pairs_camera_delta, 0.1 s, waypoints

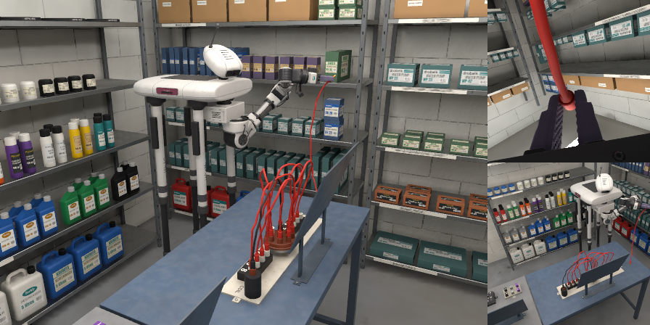R 407 -396 1902, 97 1 25, -24 -31 92, 15. Base. Camera 835, -1 -95 -31

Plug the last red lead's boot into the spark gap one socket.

position x=-45 y=-56 z=-9 rotation rx=+1.1 ry=+5.9 rz=-2.3 grip=-15 | base forward=+0 left=+0 turn_left=+0.0
